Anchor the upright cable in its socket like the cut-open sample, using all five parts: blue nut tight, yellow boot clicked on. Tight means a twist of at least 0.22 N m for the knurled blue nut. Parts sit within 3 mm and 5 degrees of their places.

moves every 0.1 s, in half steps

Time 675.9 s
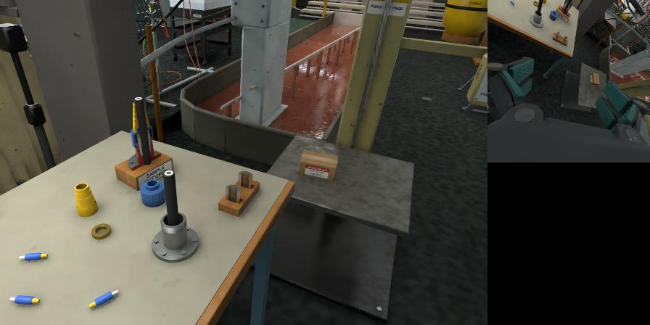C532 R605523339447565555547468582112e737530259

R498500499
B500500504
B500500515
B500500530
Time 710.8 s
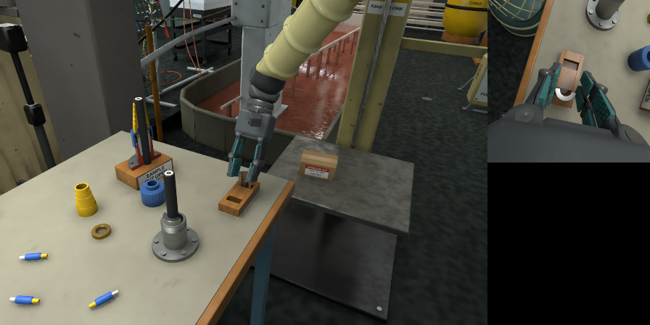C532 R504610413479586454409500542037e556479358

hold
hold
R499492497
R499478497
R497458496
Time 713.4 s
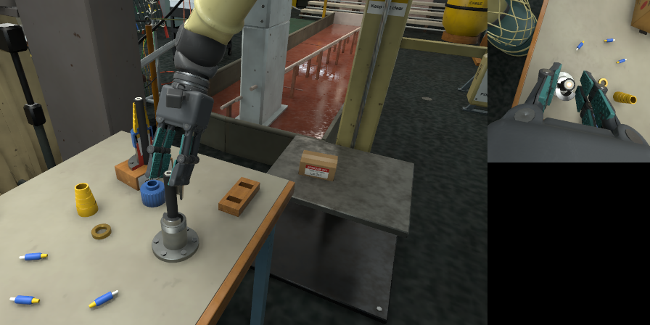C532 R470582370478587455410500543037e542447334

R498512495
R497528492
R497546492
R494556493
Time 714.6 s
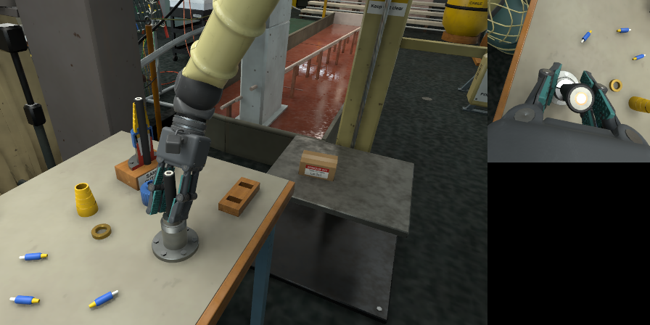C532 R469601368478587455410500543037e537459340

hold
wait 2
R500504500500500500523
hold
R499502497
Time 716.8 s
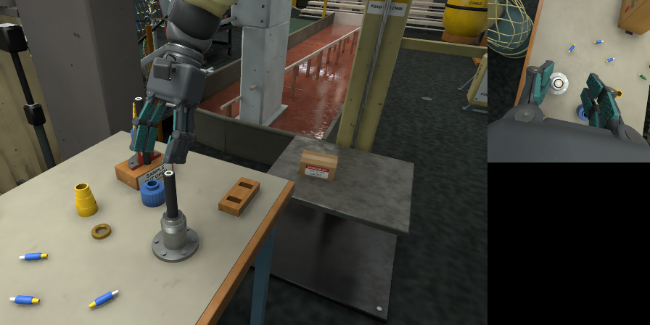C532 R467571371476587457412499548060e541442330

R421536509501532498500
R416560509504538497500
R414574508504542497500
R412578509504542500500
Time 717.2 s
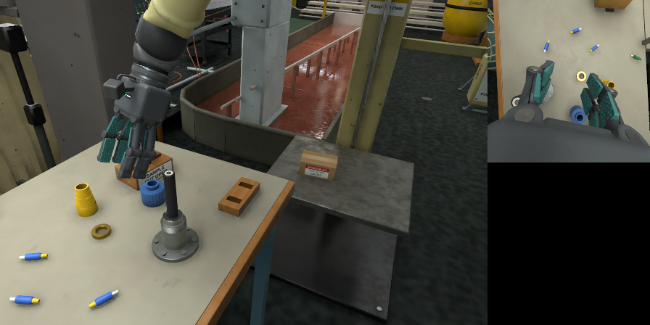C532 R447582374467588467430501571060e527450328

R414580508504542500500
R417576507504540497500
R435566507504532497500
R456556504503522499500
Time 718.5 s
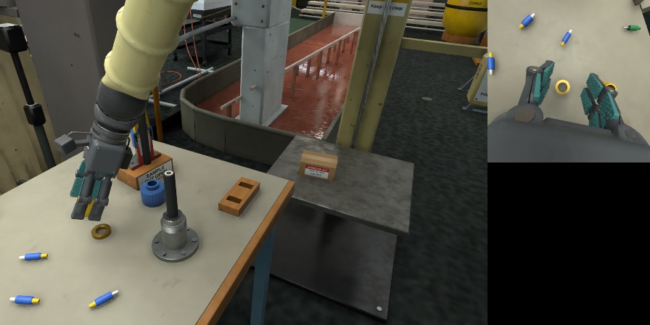C532 R427606375460590482457499590060e510468327

hold
R501514498
R502532496
R503550499
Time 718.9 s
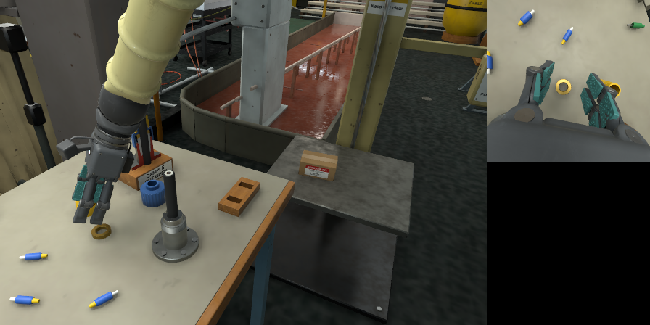C532 R427609375460590482457499590060e510470328

R501558498
R501550498
R500534500
R501520498
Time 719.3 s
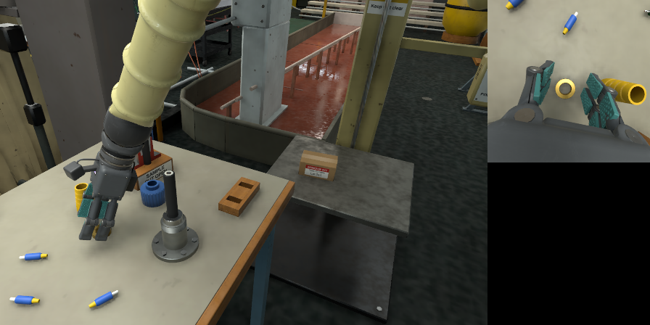C532 R427620375460590482457500590060e509478331

R499512497
hold
R500502500
hold
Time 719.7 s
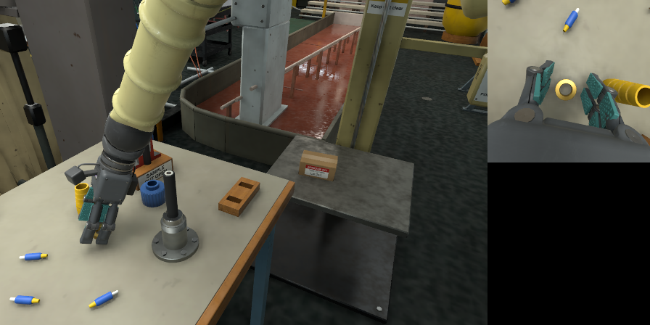C532 R427621375460590482457499590060e509479331

R501500498
hold
hold
R500500500500500500460
R500500500500500500460
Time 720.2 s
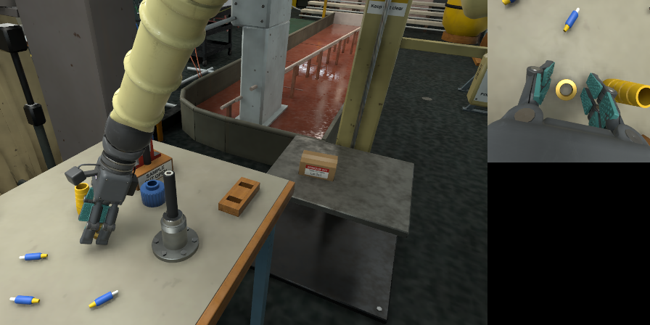C532 R427621375460590482457499590054e509479331

R500500500500500500460
R498500499500500500460
R498500499500500500490
R500500500500500500490
R500498500500500500490
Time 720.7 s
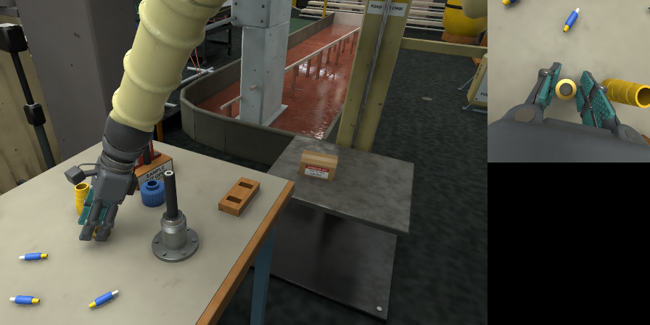C532 R427621375460590481457500590037e508479331

R501484498
R503466499
R515442496500502500500
R529426494500504500500
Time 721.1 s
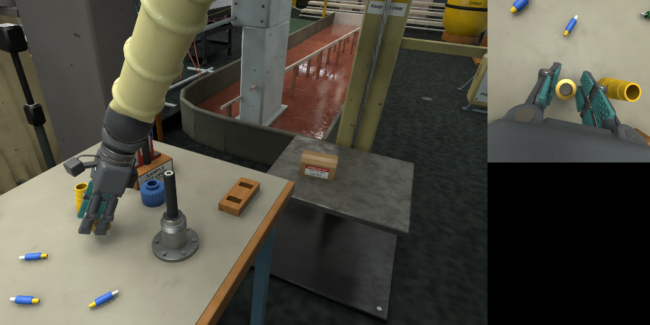C532 R428617375460590482457500590037e510473330

R550414493498504499500
R564408490498506499500
R571404489498506499500
R574402488498506499500
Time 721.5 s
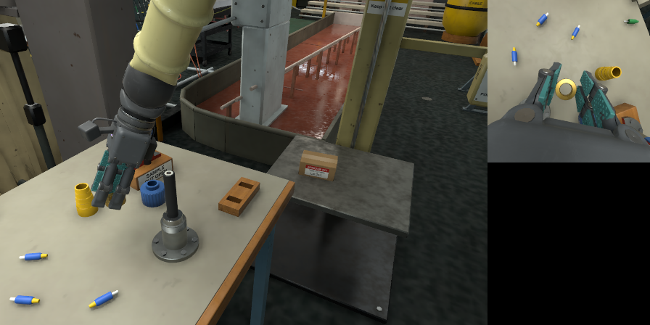C532 R439598373459590483462499592037e522453326

R572404487499506497500
R570412488499506497500
R570432488500504500500
R573452490500504500500
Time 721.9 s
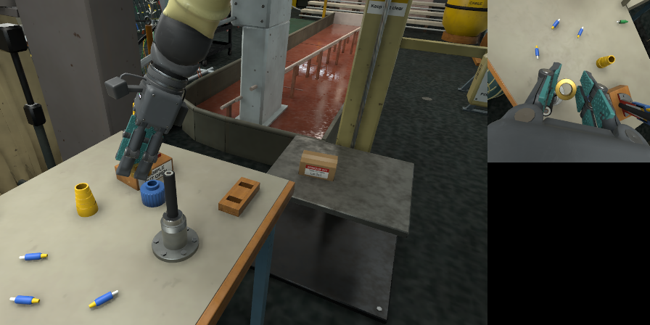C532 R457576370458590486466499594037e535435319

R561474493498504499500
R538490494
R522500495499502497500
R514500498
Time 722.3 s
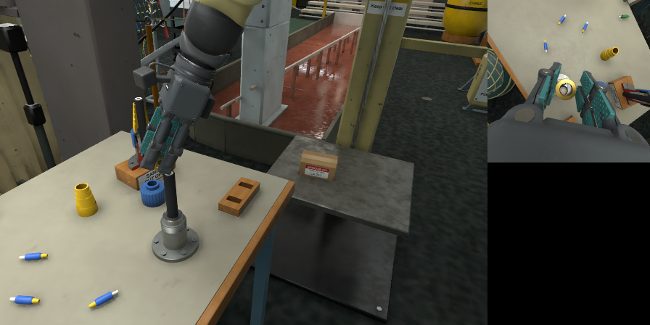C532 R466573369458590486468500595037e542430318

hold
R504498500
hold
hold
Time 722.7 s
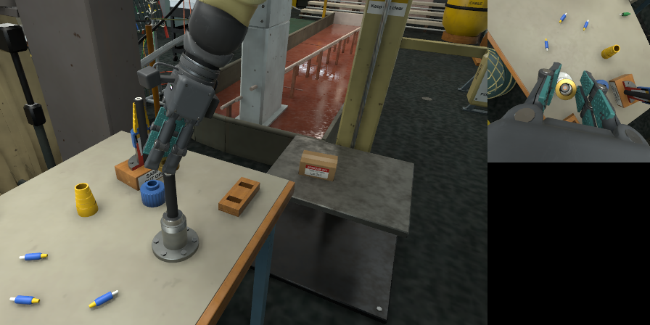C532 R468573369458590486469500595037e543429318

hold
hold
R499508497
R499518497
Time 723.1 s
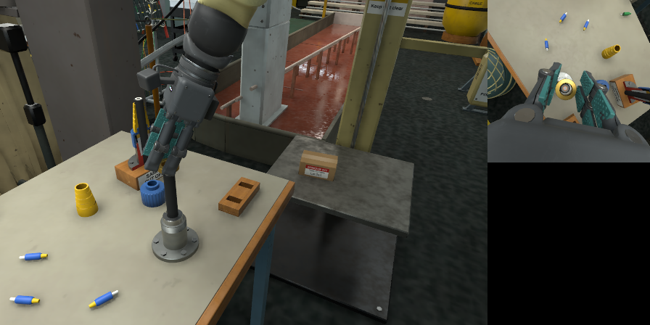C532 R468574369459590486468500595037e543430318

R499524497
R500524500
R500534500
R499546497
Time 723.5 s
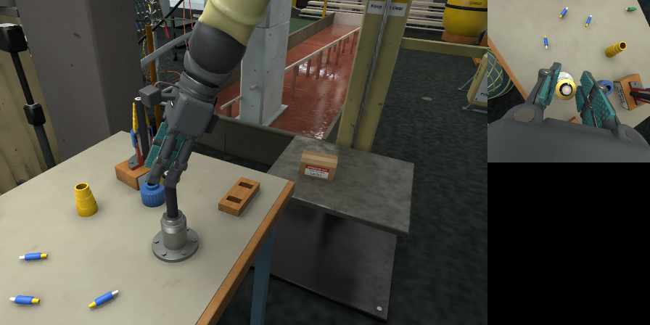C532 R468581369459590486468500595037e542433322

R500556500
R500560500
R501560498
R501554498
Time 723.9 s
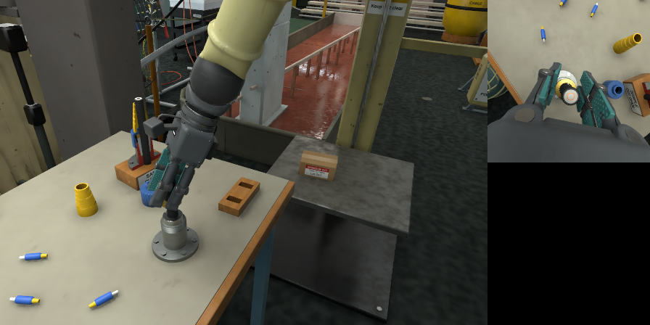C532 R468594369459590486468500595037e541442330

R501542498
R500526500
R501514498
R499508497
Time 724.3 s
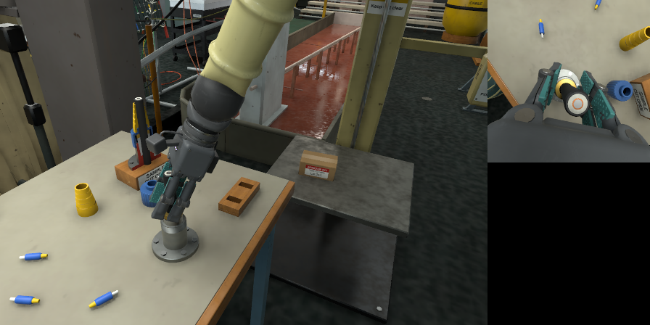C532 R468600369458590486468500595037e541447334

R498504499
hold
hold
R501500498500500500532
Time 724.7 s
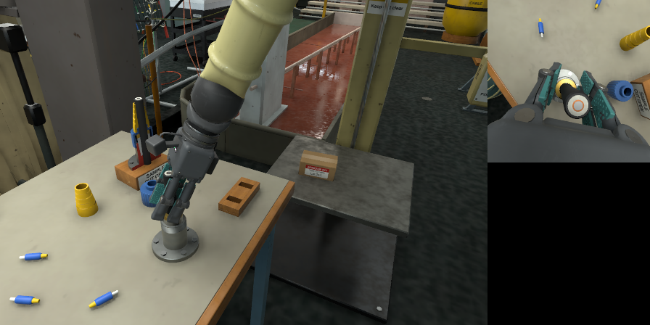C532 R468601369458590486469500595038e540447334

hold
hold
hold
hold
hold
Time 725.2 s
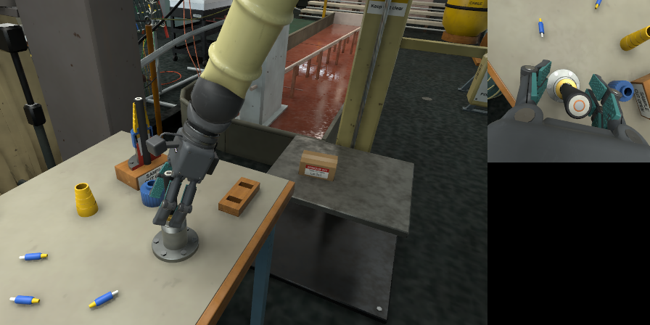C532 R468601369458590486469500595070e541447334

R502484501
R510470502
R527464508
R544466514500498500514
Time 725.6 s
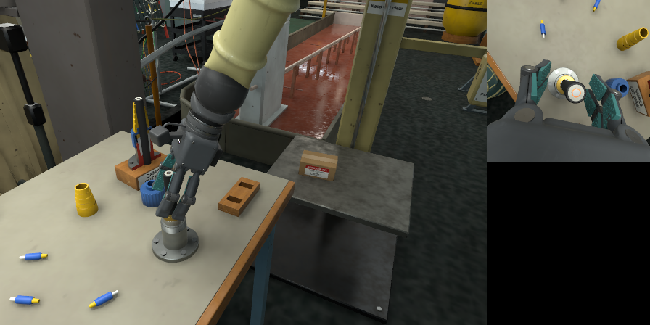C532 R470596369458590486469500595070e543443332

R557466520500496500500
R557466525501490498500
R532478526503474495500
R500494524504458491500
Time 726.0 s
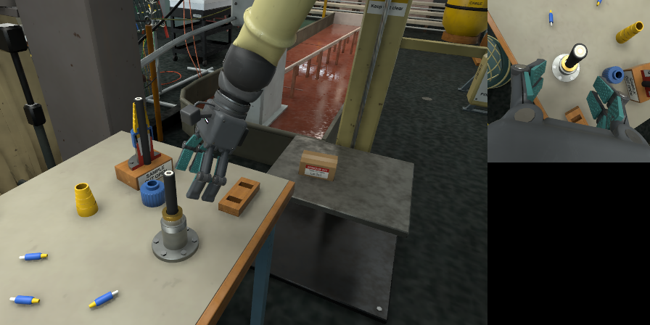C532 R481589375461590483459499591084e549439331

R481506526505450489500
R475510526505446489500
R475508526507444490500
R475508526508442493500
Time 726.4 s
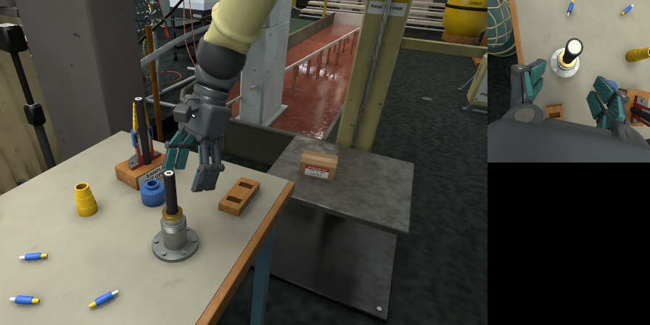C532 R477590381476594474426500568084e538446332

R471508524510442493500
R471510524511444494500
R471508524511444494500
R473508525511444496500
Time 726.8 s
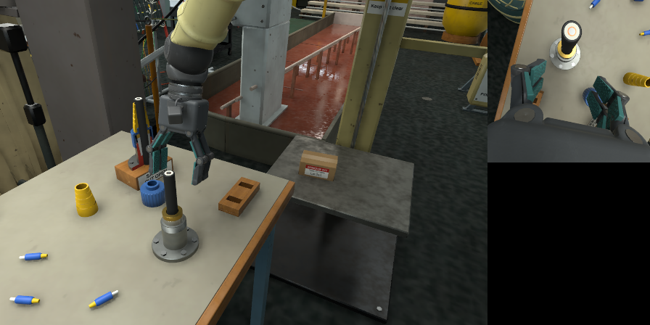C532 R471592386490596474406500535084e529454332

R472508527512444499500
R474508527512444499500
R474508527513444500500
R470508526513444501500
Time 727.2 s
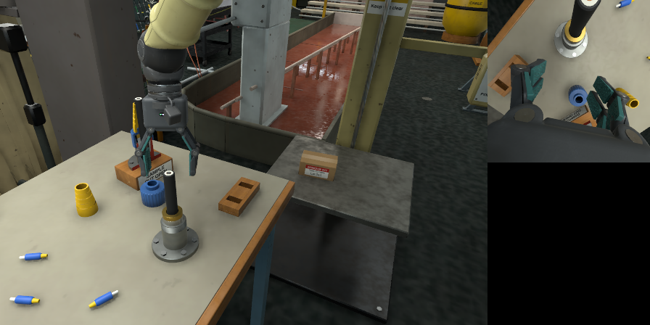C532 R465594392502598480400500492084e524461333

R473508525512444503500
R474508527511446505500
R474508527511446505500
R472508527511444505500
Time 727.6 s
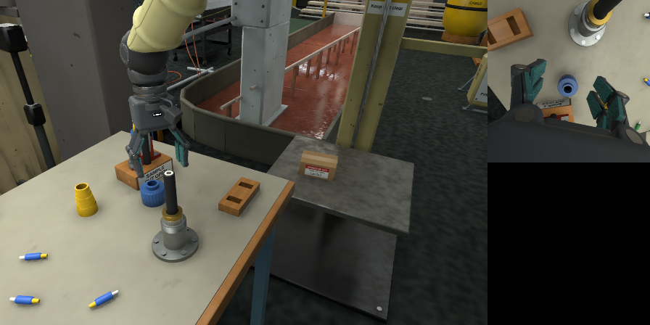C532 R459596399505599491416500446084e522466335

R470508526510444507500
R473508525509446509500
R478514523507452508500
R482516520506460507500
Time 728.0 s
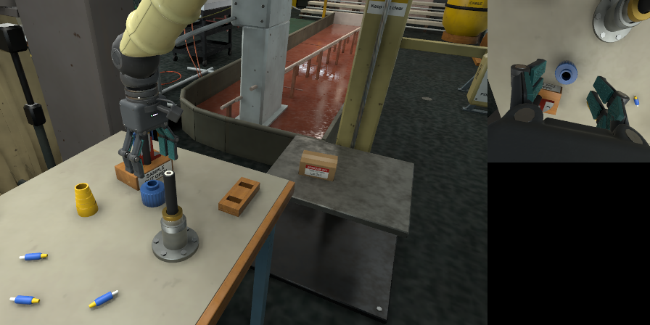C532 R453599404502600499445500417084e523470338

R489520510503476504500
R495522502501492503500
R498516499
R500508500
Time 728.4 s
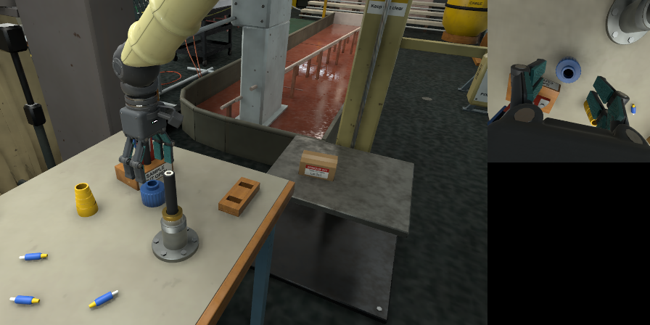C532 R451603406500600500454500411084e523474341

hold
R500502500
hold
hold
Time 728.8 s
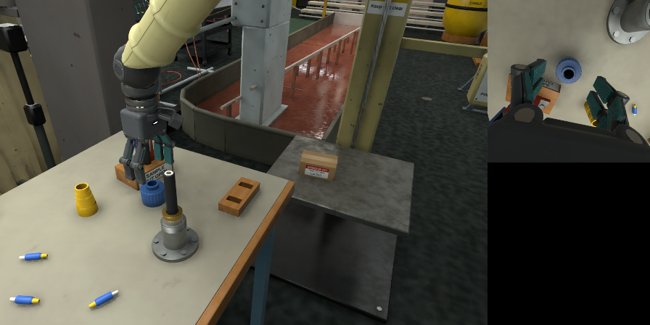C532 R451604406500600500454500411084e523475341

hold
R499512497
R498528499
R498546499
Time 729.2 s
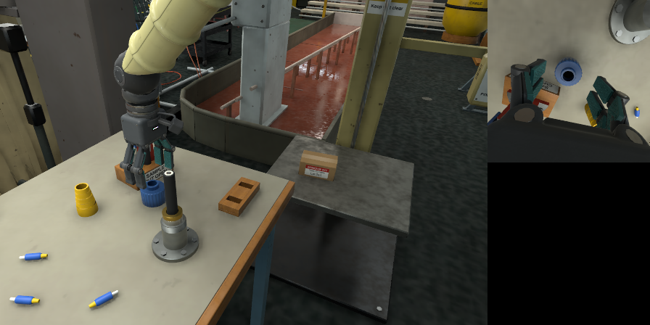C532 R451608406500600500454500411084e522477341

R499552502
R500544500
R501530498
R499516497
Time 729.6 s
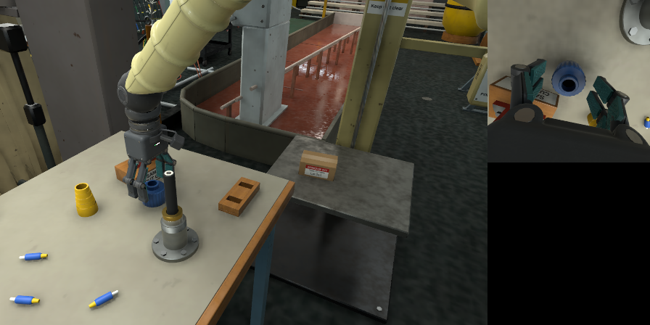C532 R451617406500600500454500411084e521483343

R498510499
R500504500
R500502500
hold
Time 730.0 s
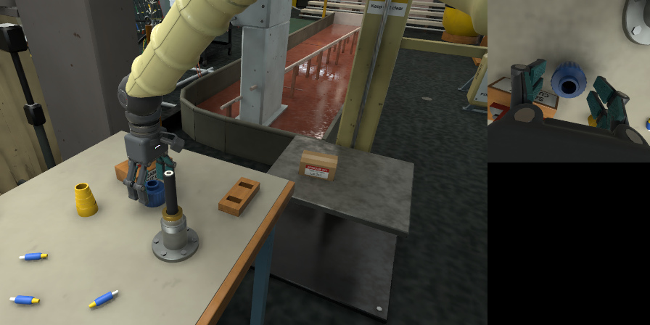C532 R451618406499600500454500411084e520484343

hold
R501498498500500500460
R501500498500500500460
R500500500500500500460
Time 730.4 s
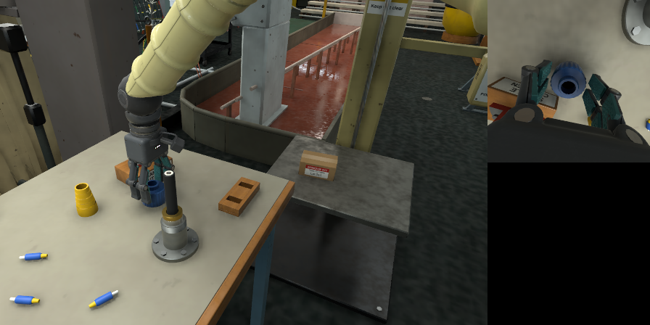C532 R451618406499600500454500411058e520484343

R500500500500500500460
R498500499500498500490
R498498499500498500490
R500496500500500500490
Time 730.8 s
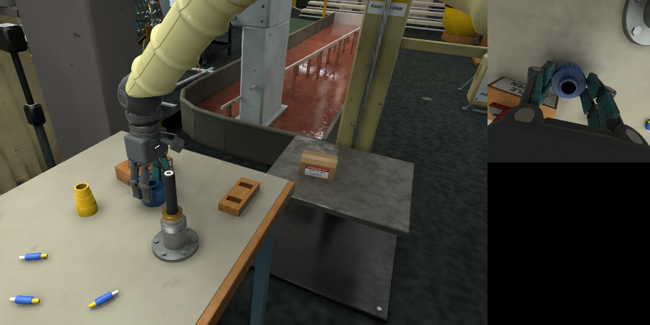C532 R451618406500600500455500411057e520484343

R501482498
R502462496500496500500
R504444491500482500500
R509436485501466498500
